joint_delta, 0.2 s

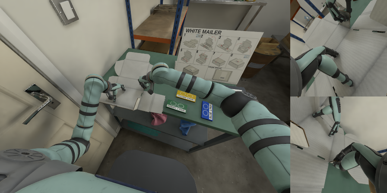R joints 78 20 -66 81 73 -63 28, 524 121 52, 16 -1 -99, 43 90 6, 1, tips 12 31 103, 16 41 104, 4 49 105. L joints 19 21 7 120 67 -116 35, 462 271 16, -2 1 -100, -96 28 2, 81, tips 13 10 103, 18 -89 104, 4 -90 105. Torso joints 236. Base. Camera 134 18 502, 57 15 -81, 21 -98 -3

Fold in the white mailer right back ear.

R501498500494503500496499t503515494i500492496m500491496 L508501493473509486505499t500499500i500500500m502495501 B500500500
